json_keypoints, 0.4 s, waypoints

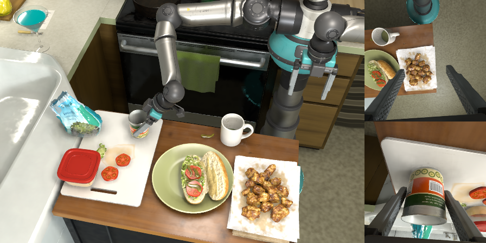R 307 -535 966, 5 -58 -81, 100 8 0, 71. L 339 -6 1271, 0 0 -100, 0 100 0, 80. Camera 1204 -187 2106, -63 -13 -76, -20 98 0
{"right": {"points": [302.0, -465.1, 1063.3, 262.0, -538.2, 965.7, 352.7, -530.9, 965.5]}, "left": {"points": [339.2, -6.2, 1391.1, 339.1, 43.7, 1271.0, 339.2, -56.3, 1271.1]}}

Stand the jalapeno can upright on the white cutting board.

{"right": {"points": [301.8, -464.6, 1065.3, 257.7, -538.1, 967.7, 356.9, -530.1, 967.6]}, "left": {"points": [339.2, -6.2, 1391.1, 339.1, 43.8, 1271.1, 339.2, -56.2, 1271.1]}}
